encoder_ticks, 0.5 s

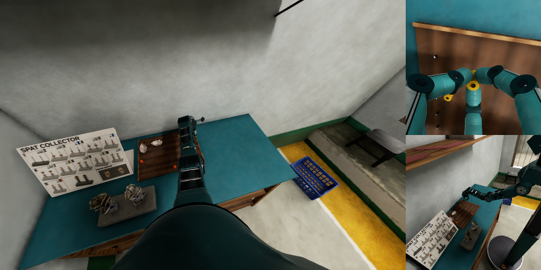R joints -4 45 48 -15 -45 -158, 717 22 78, 17 1 -98, -96 21 -17, 7, tips 0 -10 151, 9 5 152, -12 7 152. Torso joints 734. Base. Camera 106 -7 785, 64 -6 -77, -10 -100 0
2004,2562,2596,1881,1532,255,7,0,-10,151,9,5,152,-12,7,152,734,0,0,2048

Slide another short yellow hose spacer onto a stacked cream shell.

1979,2487,2797,1886,1411,237,0,0,4,144,-10,-6,139,7,-5,139,734,0,0,2048
